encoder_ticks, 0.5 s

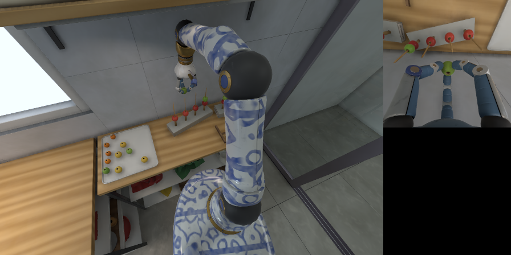R joints -3 26 15 77 -5 73 -62, 571 122 247, 8 5 -100, 19 98 7, 22, tips 0 -17 146, 17 10 146, -18 11 146. Torso joints 483. Base. Camera 13 144 698, 58 -6 -81, -10 -99 0
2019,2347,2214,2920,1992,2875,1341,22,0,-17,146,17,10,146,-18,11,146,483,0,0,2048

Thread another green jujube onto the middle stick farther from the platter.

2087,2339,2205,2904,2006,2894,1253,8,0,-11,144,9,6,142,-9,5,143,483,0,0,2048
